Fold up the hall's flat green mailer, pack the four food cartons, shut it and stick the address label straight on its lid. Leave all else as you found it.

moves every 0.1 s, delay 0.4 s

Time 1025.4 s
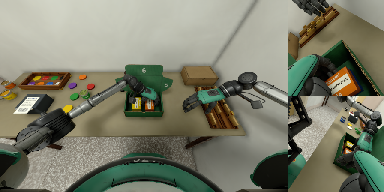C553 R571609311485598487401486503093t515495624i521602625m504603625r488603622l472602603e630551243 L513630331500600500400500500052t515488624i521422625m504422625r488422621l472425609e427582278 E500549

R498500500500501500500t500515500i500489500m500488500r500488500l500489503 L499458500t500505500i500494500m500494500r500493500l500493500
R488500500499508500500t500512500i500489500m500488500r500488500l501485502 L493454499498496499500t500504500i500494500m500493500r500492500l501490500
R478500501498515500500i500488500m500488500r500488500l500486500 L486462497495493498500t500502500m500495500
R474500502498518500500t500501500i500493500m500493500r500493500l500489500 L476474496492489497500i500498500
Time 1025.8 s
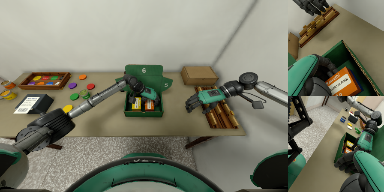C553 R572609310485598487401486503060t515512624i521586626m504587625r488587622l472594607e630551243 L512626331500600500400500499057t515491624i521419625m504419625r487420621l472422609e426581278 E500549

R473500502498518500500t500501500i500494500m500495500r500495500l500496500 L470483495491486496500l500499500e473495488
R472500502497518500500t500502500m500499500r500497500l500495500 L467488495490485496500l500499500
R473501502497519500500t501513497i500492498m500496499l500497500 L467488495489484496500l499499500
R473501502498519500500t500501500i500498500m500499500 L467489495489484496500l499498500
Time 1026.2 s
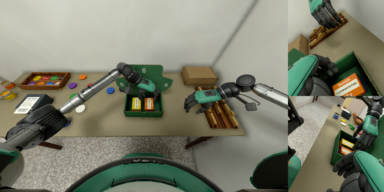C553 R564609311483598487403486521035t515523624i521573626m504573625r488573622l472576609e631549242 L507610330503600495401503489066t515494624i521413625m504413625r487412621l473412609e420577278 E500549

R473500501498518500500i500501500m500499500 L466489494490484496500
R473500501498518500500 L466488494490485496500
R473500501498519500500 L466488494489485496500
R472500502498519500500 L466489494489484496500
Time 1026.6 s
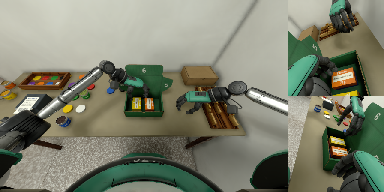C553 R551610312480597488414488550025t515529623i521567625m504570625r488570622l472572609e631549241 L491604326514597480407506463066t515494624i521413625m504413625r487412621l472410609e408575270 E500549

R472500502497518500500 L466489494489484496500
R473500502497518499500 L466489494490485496500
R473500502498519499500 L469488496490485495500
R473501502498519500500 L480486504491485493500
